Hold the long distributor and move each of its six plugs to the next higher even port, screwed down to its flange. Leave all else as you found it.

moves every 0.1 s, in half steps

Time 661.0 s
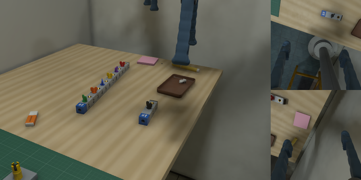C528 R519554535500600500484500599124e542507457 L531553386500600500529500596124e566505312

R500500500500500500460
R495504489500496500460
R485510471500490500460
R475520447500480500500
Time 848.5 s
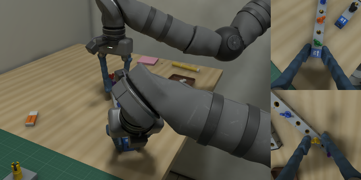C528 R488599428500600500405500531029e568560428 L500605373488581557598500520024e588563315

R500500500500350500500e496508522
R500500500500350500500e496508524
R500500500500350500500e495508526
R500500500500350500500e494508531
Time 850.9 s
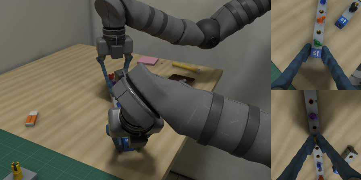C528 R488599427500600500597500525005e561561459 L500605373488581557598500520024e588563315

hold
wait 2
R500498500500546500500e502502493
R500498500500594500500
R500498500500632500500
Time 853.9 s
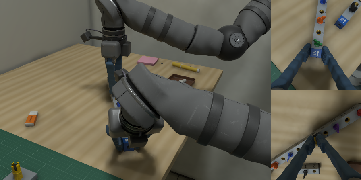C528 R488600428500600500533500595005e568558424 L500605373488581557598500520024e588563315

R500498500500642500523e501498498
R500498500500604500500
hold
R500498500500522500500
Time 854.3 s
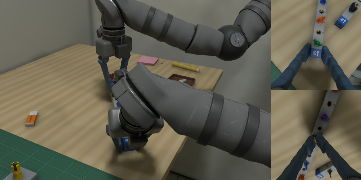C528 R489600428500600500577500564008e568558424 L500605373488581557598500520024e588563315

hold
R500500500
R500500500500492500500
R500500500500454500500
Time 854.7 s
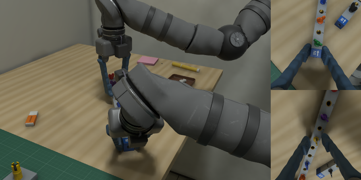C528 R488599428500600500577500564029e568558424 L500605373488581557598500520024e588563315

R500500500500408500500
R500500500500372500500e500506506
R500502500500356500500e501506510
R500502500500352500500e499508513
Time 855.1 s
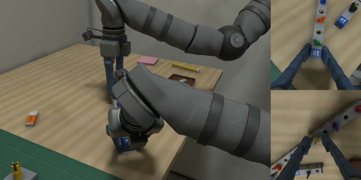C528 R488599428500600500520500598029e568558425 L500605373488581557598500520024e588563315

R500500500500350500500e499506511
R500500500500350500500e499506511
R500500500500350500500e499506511
R500500500500350500500e498506513
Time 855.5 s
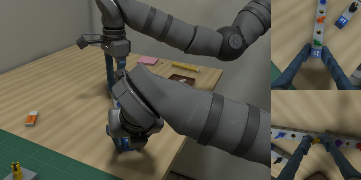C528 R488600427500600500441500581029e568559426 L500605373488581557598500520024e588563315

R500500500500350500500
R500500500500350500500
R500500500499350498500
R500500500500350500500e495506520
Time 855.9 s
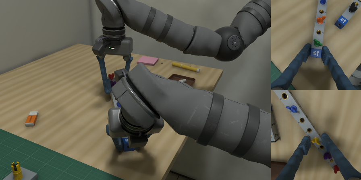C528 R488600428500600500400500510029e568560428 L500605373488581557598500520024e588563315

R500500500500350500500e495508526
R500500500500350500500e496510528
R500500500500350500500e496510530
R500500500500350500500e495508533
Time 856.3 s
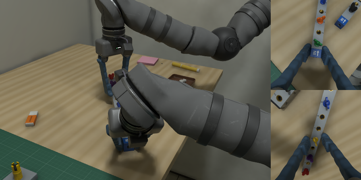C528 R488599427500600500426500433029e567561432 L500605373488581557598500520024e588563315

R501500502500350500500
R500500500499350498500
R502500499499350498500
R502500499498350499500e489506551
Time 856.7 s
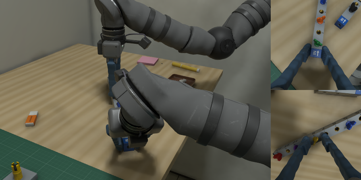C528 R488599427500600501501501400029e566562438 L500605373488581557598500520024e588563315

R500500500498350501500e489506557
R501502502498350501500
R501502502498350501500
R501500502499350498500
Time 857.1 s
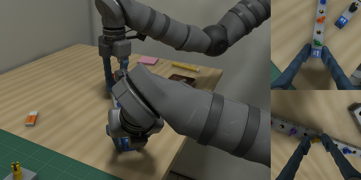C528 R488600428500600501575501434029e565563447 L500605373488581557598500520024e588563315

R500500500499350498500
R500500500499350498500
R500500500498358499500
R500500500498398499500
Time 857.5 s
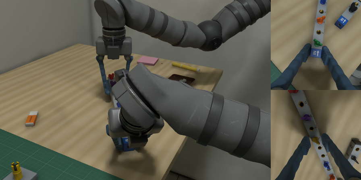C528 R488600428500600501600500510029e562562455 L500605373488581557598500520024e588563315

hold
R502500499498480501500
R500500500498494501471
hold
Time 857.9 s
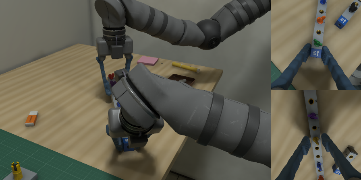C528 R488600428500600500597500526029e562561458 L500605373488581557598500520024e588563315

R500500500500500500500
hold
hold
hold
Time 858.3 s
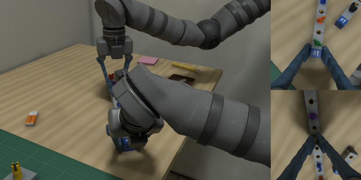C528 R489600428500600500597500525005e562561458 L500605373488581557598500520024e588563315

hold
hold
R500498500500546500500
R500498500500594500500
R500498500500632500500
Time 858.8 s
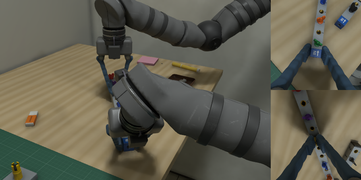C528 R489600428500600500600500497005e562562456 L500605373488581557598500520024e588563315

R500498500500646500500
R500500500500648500500
R500500500500650500500e512504447
R500500500502650499500e510500447
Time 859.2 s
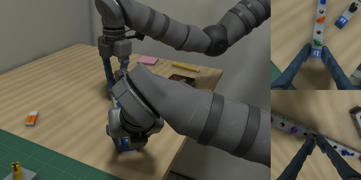C528 R488600428500600499565500424005e565563447 L500605373488581557598500520024e588563315

R500498500502650499500e511498449
R500498500502650499500e510496447
R500498500500650500500e511494449
R500500500500650500500e509492452
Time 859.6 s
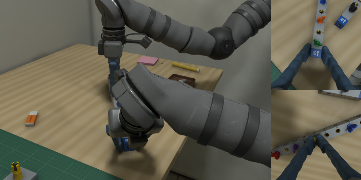C528 R488600428500600500487500401005e566563439 L500605373488581557598500520024e588563315

R500498500500648500500e506490457
R499498498502648499500e506490463
R499498498500650500500e505490467
R499500498500650500500e504490472
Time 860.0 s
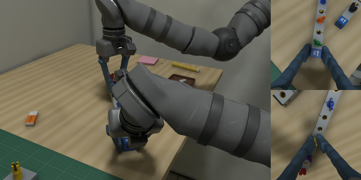C528 R488600428500600500418500443005e567561433 L500605373488581557598500520024e588563315

R500500500500650500500e503490474
R500498500500650500500e502490477
R500498500500650500500e503490480
R500498500500650500500e501492483
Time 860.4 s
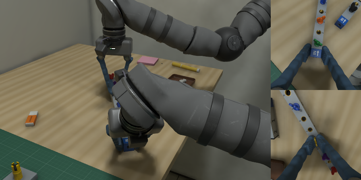C528 R488600428500600500403500522005e568560429 L500605373488581557598500520024e588563315

R500498500500650500500e500492485
R499498498500650500500e500492485
R499498498500650500500e501494487
R500500500500650500500e501494487
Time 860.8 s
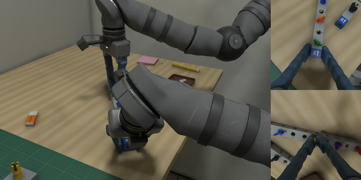C528 R488600428500600500451500587005e568559426 L500605373488581558598500520024e588563315

R500500500500650500500e501494489
R500500500500650500500e501496489
R500498500500650500500e500496492
R500498500500650500500e500496492
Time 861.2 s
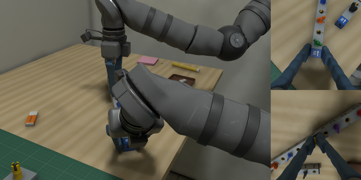C528 R488600428500600500532500595005e569558425 L500605373488581557598500520024e588563315

R500498500500642500523e500496494
R500498500500604500500
hold
R500498500500522500500
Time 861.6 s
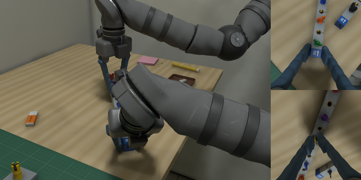C528 R488600428500600500577500564019e569558424 L500605373488581557598500520024e588563315

hold
hold
R500502500500492500500
R500502500500454500500
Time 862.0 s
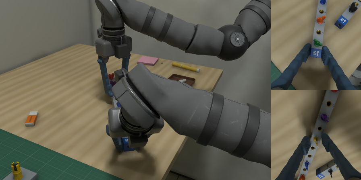C528 R488600428500600500577500564029e568558424 L500605373488581557598500520024e588563315

R500500500500408500500
R500500500500372500500
R500500500500356500500e500506508
R500500500500352500500e499508513
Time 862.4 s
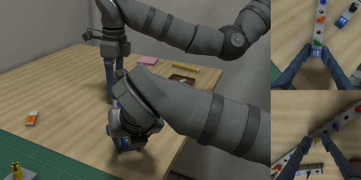C528 R488600427500600500520500598029e569558424 L500605373488581557598500520024e588563315

R500500500500350500500e498508515
R500500500500350500500
R500500500500350500500
R500500500500350500500
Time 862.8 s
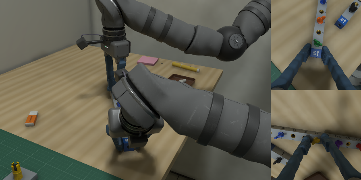C528 R488600428500600500441500580029e568559426 L500605373488581557598500520024e588563315

R500500500500350500500e498506515
R500500500499350498500e497506518
R500500500499350498500e495508520
R500500500500350500500e497506520
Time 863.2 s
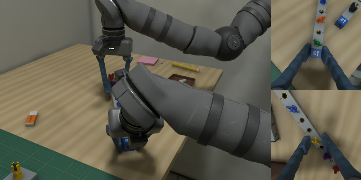C528 R488600428500600500400500510029e568560428 L500605373488581557598500520024e588563315

R500500500500358500500e497508520
R500500500500396500500
R500500500
hold
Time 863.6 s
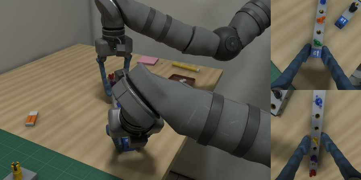C528 R488600427500600500410500456029e568561431 L500605373488581557598500520024e588563315

R500500500500494500471
hold
hold
hold
